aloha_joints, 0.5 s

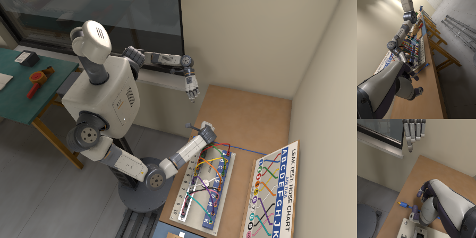R joints 41 1 -62 74 68 -69 -26, 416 160 52, -31 3 -95, 9 100 0, 14, tips 17 27 107, 17 67 108, 6 43 74, -10 40 66, -21 39 59. L joints -38 43 31 117 102 -70 -92, 327 346 119, 34 -19 -92, -18 95 -26, 10, tips 15 -29 125, 15 -65 126, 6 -43 74, -10 -40 66, -22 -39 60. Torso joints 848. Base. Camera 606 -537 1203, -24 54 -81, 95 30 -8
[-0.660, 0.757, 0.533, 2.045, 1.782, -1.217, -1.614, 0.11, 0.015, -0.029, 0.125, 0.015, -0.065, 0.126, 0.006, -0.043, 0.074, -0.010, -0.040, 0.066, -0.022, -0.039, 0.060, 0.717, 0.023, -1.087, 1.291, 1.192, -1.196, -0.460, 0.14, 0.017, 0.027, 0.107, 0.017, 0.067, 0.108, 0.006, 0.043, 0.074, -0.010, 0.040, 0.066, -0.021, 0.039, 0.059, 0.848, 0.000, 0.000, 0.000]

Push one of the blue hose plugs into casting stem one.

[-0.660, 0.757, 0.533, 2.046, 1.782, -1.217, -1.614, 0.11, 0.015, -0.029, 0.125, 0.015, -0.064, 0.126, 0.006, -0.044, 0.074, -0.010, -0.040, 0.066, -0.021, -0.039, 0.059, 0.654, 0.038, -1.115, 1.309, 1.157, -1.149, -0.466, 0.13, 0.017, 0.028, 0.107, 0.017, 0.067, 0.107, 0.007, 0.043, 0.074, -0.010, 0.041, 0.065, -0.021, 0.039, 0.059, 0.848, 0.000, 0.000, 0.000]
